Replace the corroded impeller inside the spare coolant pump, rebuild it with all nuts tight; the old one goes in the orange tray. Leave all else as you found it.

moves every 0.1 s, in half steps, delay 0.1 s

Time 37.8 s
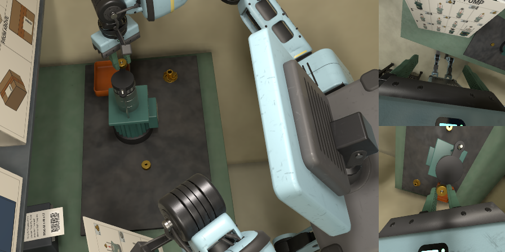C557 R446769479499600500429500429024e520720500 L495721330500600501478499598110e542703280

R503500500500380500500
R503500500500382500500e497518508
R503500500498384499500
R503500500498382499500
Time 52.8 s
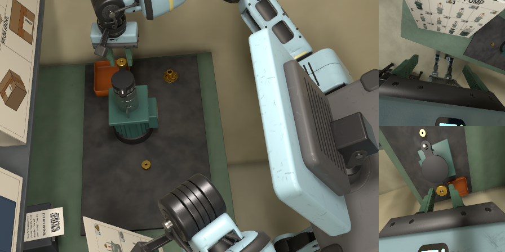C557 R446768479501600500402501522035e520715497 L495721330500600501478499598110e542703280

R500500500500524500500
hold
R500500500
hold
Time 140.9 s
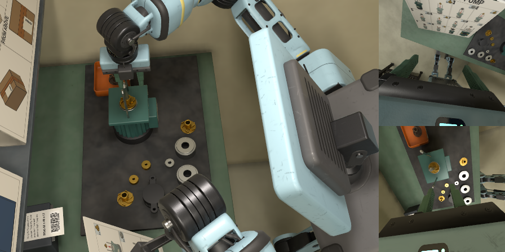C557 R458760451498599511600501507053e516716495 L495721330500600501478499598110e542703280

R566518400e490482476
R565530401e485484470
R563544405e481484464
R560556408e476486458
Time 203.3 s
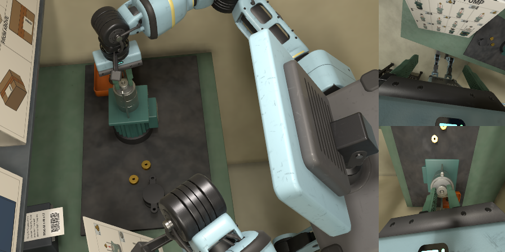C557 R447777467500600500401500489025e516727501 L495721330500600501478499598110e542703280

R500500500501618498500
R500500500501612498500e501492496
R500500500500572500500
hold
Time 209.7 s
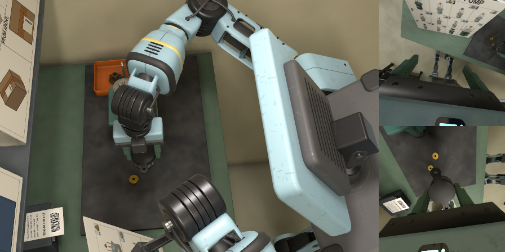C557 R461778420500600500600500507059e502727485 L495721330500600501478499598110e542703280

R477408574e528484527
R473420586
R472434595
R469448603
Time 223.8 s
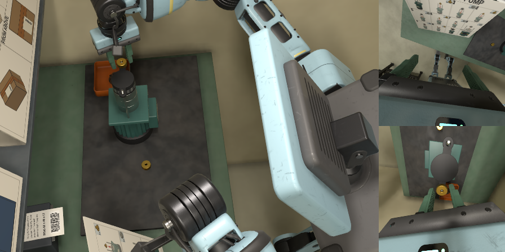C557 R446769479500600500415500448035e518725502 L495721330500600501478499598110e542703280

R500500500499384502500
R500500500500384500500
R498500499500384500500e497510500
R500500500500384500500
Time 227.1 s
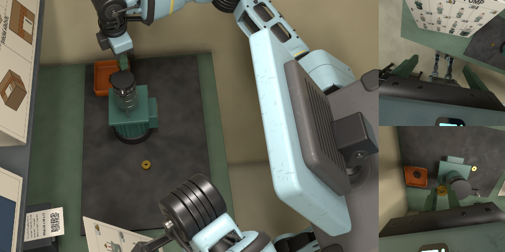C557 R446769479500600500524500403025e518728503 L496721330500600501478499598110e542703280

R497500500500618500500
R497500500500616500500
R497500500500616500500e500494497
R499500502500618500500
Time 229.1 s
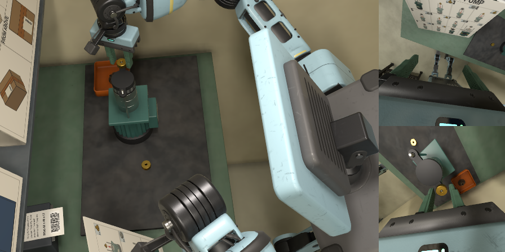C557 R446769479500600500401500511036e519724501 L495721330500600501478499598110e542703280

R501500498500382500500e497512505
R500500500498382499500
R499500502498382499500
R500500500499384502500
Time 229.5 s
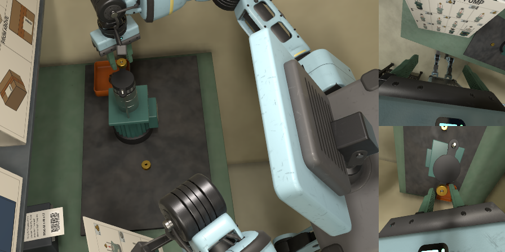C557 R446769479500600500421500439036e518726502 L495721330500600501478499598110e542703280

R500500500499382502500e499512504
R500500500500384500500
R500500500500382500500
R498498499500382500500
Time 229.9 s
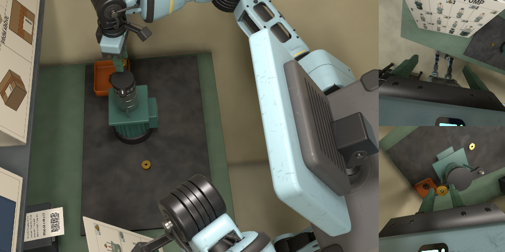C557 R446769479500600500507500400036e518728503 L495721330500600501478499598110e542703280

R500500500500384500500e496512502
R500500500500384500500
R500502500498382499500
R500500500497384500500
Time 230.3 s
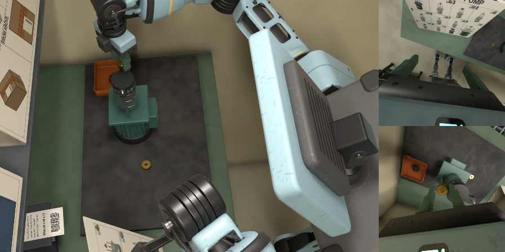C557 R446769479500600500581500442036e517730503 L495721330500600501478499598110e542703280

R500500500499382502500
R500500500500384500500e496512502
R500500500500382500500
R500502500500384500500
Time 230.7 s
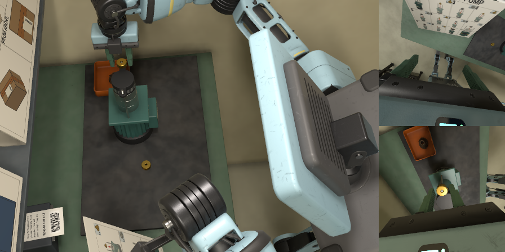C557 R446769479500600500599500514036e517731503 L495721330500600501478499598110e542703280

R500500500500410500480
R500500500500456500500
R500500500
hold
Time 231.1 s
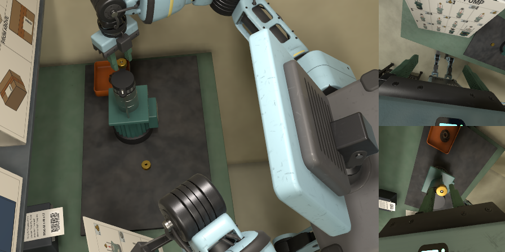C557 R446769479500600500571500570036e517731503 L495721330500600501478499598110e542703280

hold
hold
hold
hold
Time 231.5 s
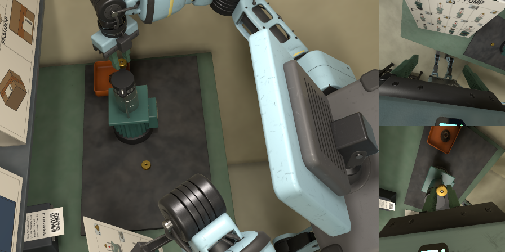C557 R446769479500600500571500570025e517731503 L495721330500600501478499598110e542703280

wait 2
R500500500500548500500
R500500500500596500500e500498500
R500500500500614500500
R500500500500616500500
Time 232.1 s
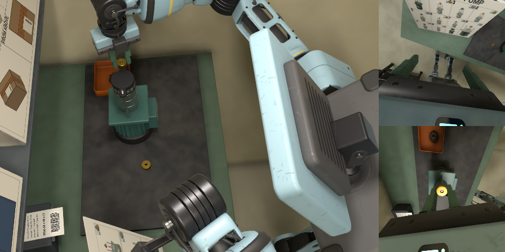C557 R446769479500600500595500531025e517731503 L495721330500600501478499598110e542703280

R500500500501618498500e501496498
R500500500501618498500
R500500500500618500500
R500500500500618500500
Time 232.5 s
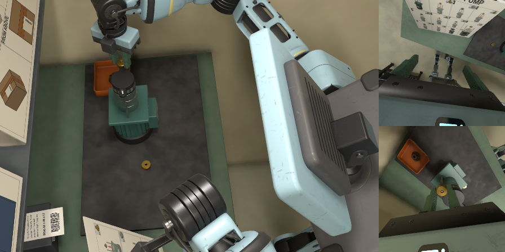C557 R446769479500600500578500437025e518729503 L495721330500600501478499598110e542703280

R498500499500616500500e501496498
R497500500500616500500
R497500500500618500500
R499500502500616500500e501494498
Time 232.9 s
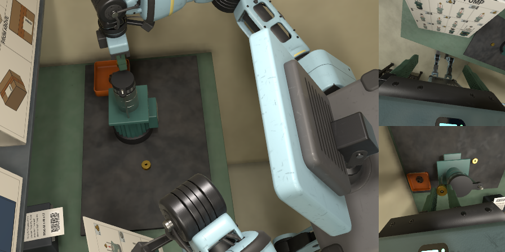C557 R446769479500600500513500401025e518728503 L496721330500600501478499598110e542703280

R499500502500616500500
R499500502500618500500
R499500502500616500500e500494497
R499500502500616500500
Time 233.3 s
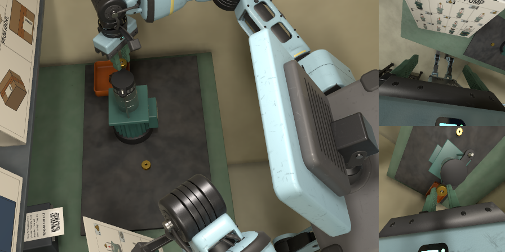C557 R446769479500600500425500433025e518726502 L495721330500600501478499598110e542703280

R499500502501618498500
R499500502501618498500e502492497
R499500502501618498500
R499500502501618498500
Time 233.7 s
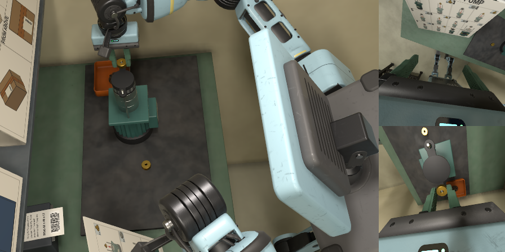C557 R446769479500600500400500505025e519725502 L495721330500600501478499598110e542703280

R499500502501616498500e501492496
R500500503501610498514
R500500503500570500510
hold
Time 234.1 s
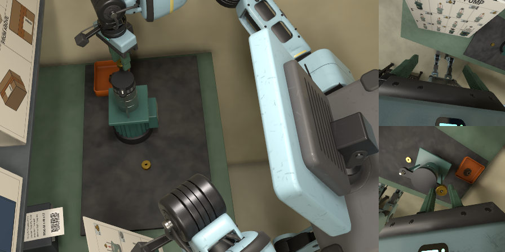C557 R446769479500600500437500578038e519723501 L495721330500600501478499598110e542703280

hold
R500500500501492498500
R500500500500452500500
R500500500500408500500
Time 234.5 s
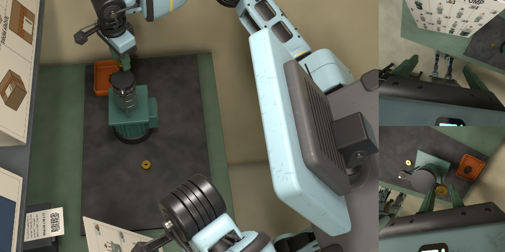C557 R446769479500600500433500574035e519723501 L495721330500600501478499598110e542703280

R500500500500386500500e497514505
R500500500500384500500
R500500500500382500500
R501500498500384500500
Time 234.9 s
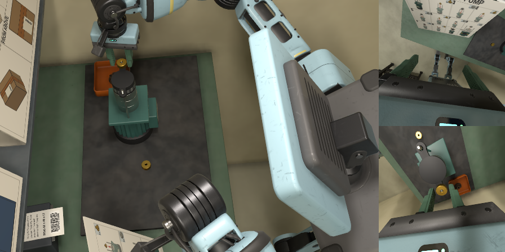C557 R446769479500600500400500500035e519725502 L495721330500600501478499598110e542703280

R500500500500384500500e497514505
R500500500500384500500
R499502502500384500500
R500500500500382500500
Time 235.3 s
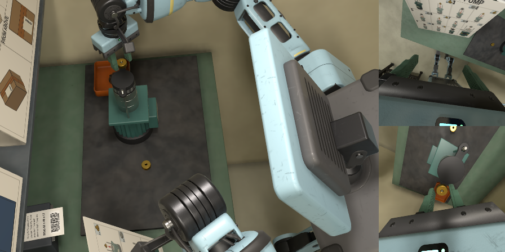C557 R446769479500600500436500423035e518727502 L495721330500600501478499598110e542703280

R500500500498384499500
R501500498498384499500e496512502
R498500499500382500500
R499500502499384502500
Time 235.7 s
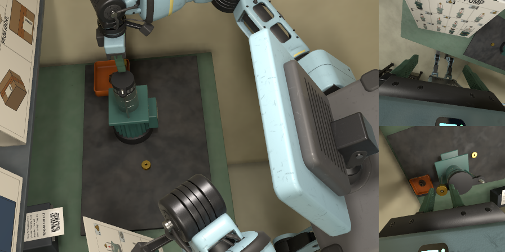C557 R446769479500600500519500402035e518728503 L495721330500600501478499598110e542703280

R500498500499384502500
R501500498500384500500e498512503
R500500500500384500500
R499502502500384500500
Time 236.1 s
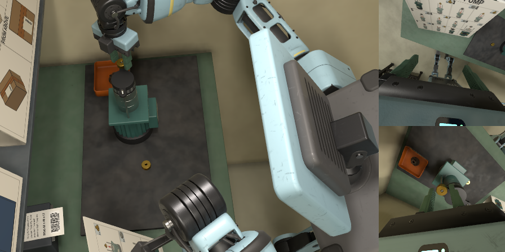C557 R446769479500600500592500461035e517730503 L495721330500600501478499598110e542703280

R500500500500384500500
R501500498500392500481
R500500500500432500500
R500500500500476500500
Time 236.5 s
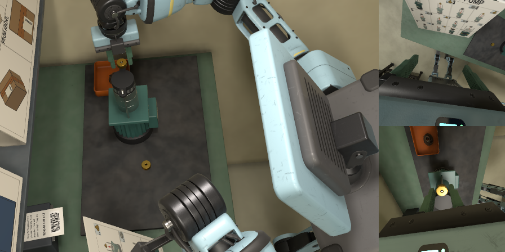C557 R446769479500600500595500532025e517730503 L495721330500600501478499598110e542703280

hold
R500500500500508500500
R500500500500548500500e497504500
R500500500500592500500
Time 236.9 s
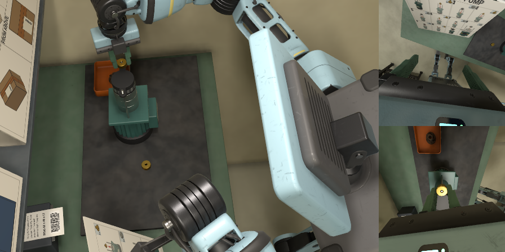C557 R446769479500600500598500519025e517731503 L495721330500600501478499598110e542703280

R500500500500614500500
R500500500500618500500
R499500502500616500500e503496500
R499500502500618500500
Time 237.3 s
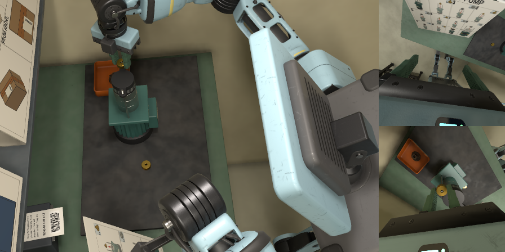C557 R446769479500600500578500438025e518729503 L495721330500600501478499598110e542703280

R499500502500616500500
R499500502500616500500e501496498
R499500502500616500500
R499500502500616500500
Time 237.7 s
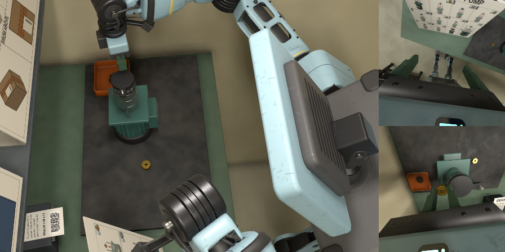C557 R446769479500600500503500400025e518728503 L495721330500600501478499598110e542704280

R499500502500618500500e501494498
R499500502500618500500
R499500502500616500500
R499500502500618500500e500492497
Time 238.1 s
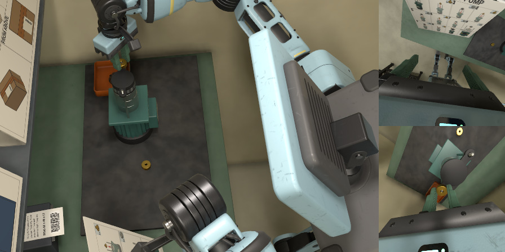C557 R446769479500600500425500434025e518726502 L495721330500600501478499598110e542703280

R499500502500618500500
R499500502501616498500
R499500502501616498500e501492496
R499500502500618500500
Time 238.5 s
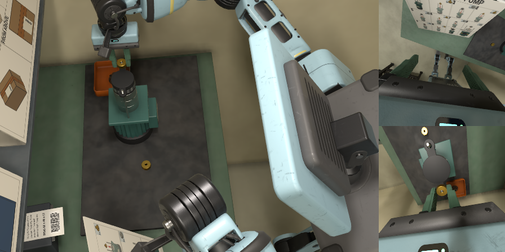C557 R446769479500600500401500515025e519725502 L495721330500600501478499598110e542703280

R499500502500618500500
R499500502501610498500e503490495
R499500502501568498500
R499500502500524500500
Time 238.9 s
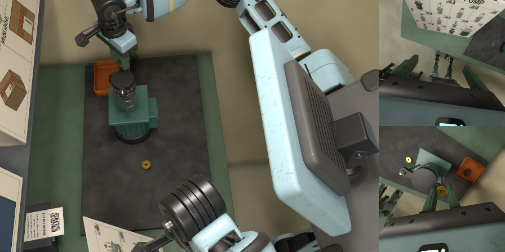C557 R446769479500600500434500575025e519723501 L495721330500600501478499598110e542703280

hold
hold
R500500500500500500515
R500500500500500500511
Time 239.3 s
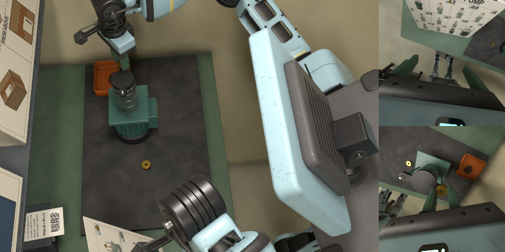C557 R446769479500600500438500578027e519723501 L495721330500600501478499598110e542703280

hold
hold
R500496500500498500500
R500480500500488500500
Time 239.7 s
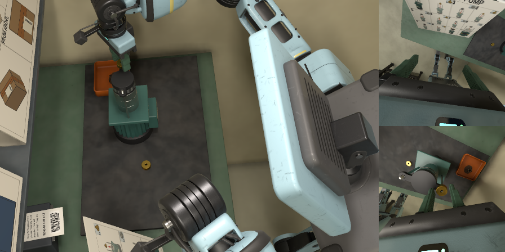C557 R446769479500600500437500578036e519723501 L495721330500600501478499598110e542703280

R501460496500474500500
R505444479500440500500
R510440458500408500500e494482484
R516458436500392500500e493488485
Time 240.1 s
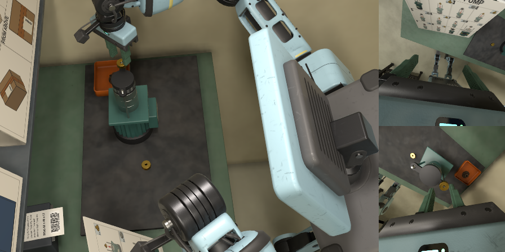C557 R447760476500600500416500554036e519720499 L495721330500600501478499598110e542703280

R521484422500390500500e492490487
R522508417500390500500e490498490
R520526421498390499500e486508492
R518544429498392499500e483516496
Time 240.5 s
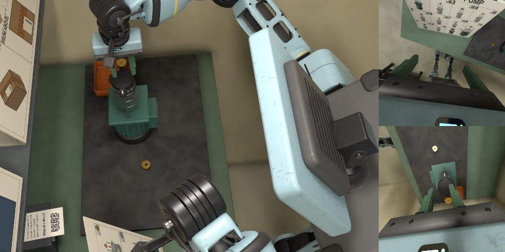C557 R451759457500600500406500465036e516719496 L495721330500600501478499598110e542703280

R517554434498390499500e482520497
R516564443500390500500e482520497
R514572449499390502500e481526499
R511576456497390500500e480534501
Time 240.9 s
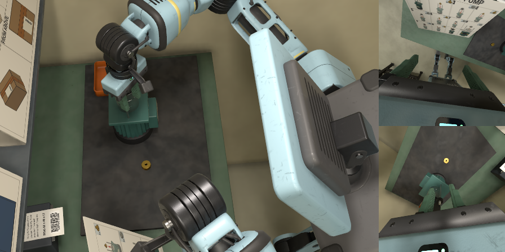C557 R454770446500600501452501412036e513722495 L495721330500600501478499598110e542703280

R510580465498388499500
R508584471498390499500
R507584476497392500500
R507586480497390500500e483538500
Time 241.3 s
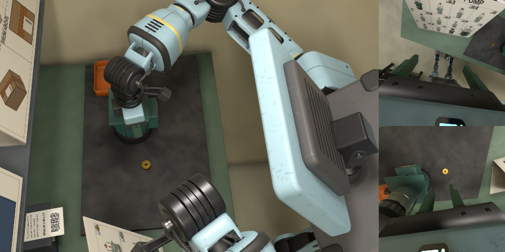C557 R456790438500600500543500410036e508730494 L495721330500600501478499598110e542703280

R505584486499392502500e483542500
R501588491500392500500e484538498
R502584494500394500500e485536497
R501576496499404502500
